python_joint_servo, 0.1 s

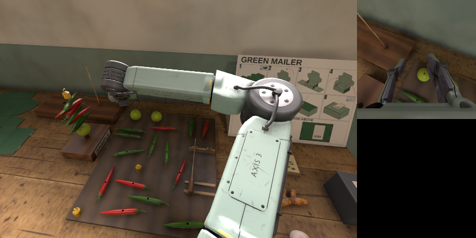R joints 27 107 -85 111 -114 68 68, 778 301 973, 65 30 -70, 42 -91 0, 52. Torso joints 618. Base. Camera 240 12 1357, 75 11 -65, 15 -99 0
arm.servo_j([0.474, 1.859, -1.480, 1.929, -1.988, 1.186, 1.185])
arm.gripper.move(0.052)
torso.move(0.618)
base.move(0.000, 0.000, 0.000)

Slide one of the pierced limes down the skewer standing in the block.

arm.servo_j([0.536, 1.834, -1.500, 1.995, -2.026, 1.170, 1.202])
